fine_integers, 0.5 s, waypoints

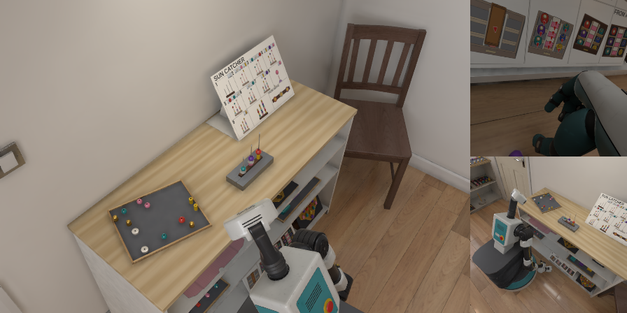R 268 -359 90, 22 12 -97, 71 -70 7, 20, tips 15 22 124, 15 71 126, 7 43 74, -9 40 66, -21 39 60. Base. Camera -83 588 2063, 39 -58 -72, -83 -56 0
26848,-35897,8980,-28437,-12101,-3895,1998,1463,2244,12416,1532,7143,12567,664,4342,7445,-947,4023,6561,-2093,3882,5979,0,0,0

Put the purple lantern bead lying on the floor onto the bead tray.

26272,-35643,7390,-29363,-11079,-1416,1968,1472,2224,12417,1522,7080,12562,662,4341,7453,-950,4028,6559,-2071,3875,5984,-2,-12,1
